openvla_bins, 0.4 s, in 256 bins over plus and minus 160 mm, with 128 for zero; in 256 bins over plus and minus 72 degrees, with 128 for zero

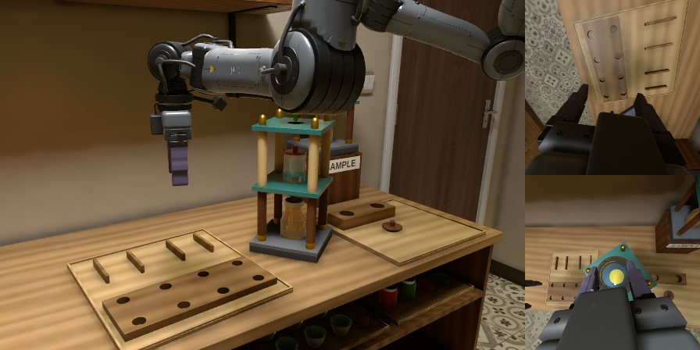R 84 -258 1026, -46 61 65, 71 -18 68, 51. L -165 -5 824, -1 96 26, -27 -26 93, 85. Base. Camera 1292, 1 -96 -27

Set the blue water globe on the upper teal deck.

128 141 132 128 128 128 112 128 128 128 128 128 128 230 128 128 128
